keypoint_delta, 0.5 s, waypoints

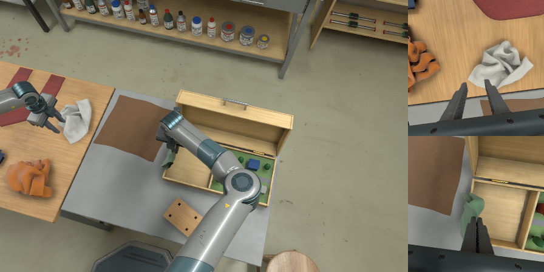R -120 1135 433, -6 100 1, 97 6 -25, 3. L -632 1136 546, 0 100 0, 25 0 97, 43. Base. Camera 1265, 0 92 40, 100 0 0

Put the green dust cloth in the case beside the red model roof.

R589550475468492511458498513 L500500500 B500500500
